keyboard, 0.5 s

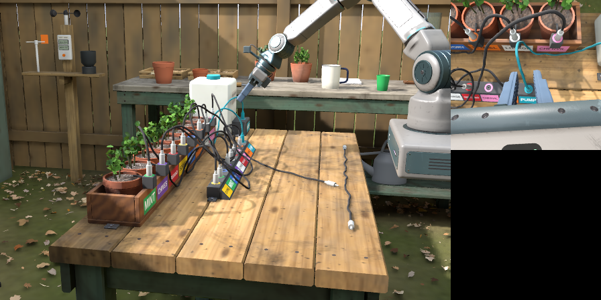R 56 293 1862, -60 80 5, 7 0 100, 23. Base. Camera 487, 0 25 97, 100 -1 0

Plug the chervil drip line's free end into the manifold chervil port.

> d60 r3 s97 k4 e15 l14
